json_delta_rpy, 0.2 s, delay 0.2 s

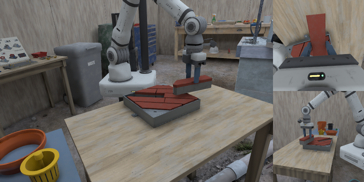R 348 420 133, -1 0 -100, 88 47 -1, 50. Base. Camera 1146 319 416, -90 -18 -39, -17 98 -7

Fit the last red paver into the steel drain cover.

{"arm": {"position": {"x": 3.0, "y": -51.4, "z": -0.3}, "rotation": {"roll": 0.2, "pitch": 0.1, "yaw": -7.7}, "grip": 0.34}}
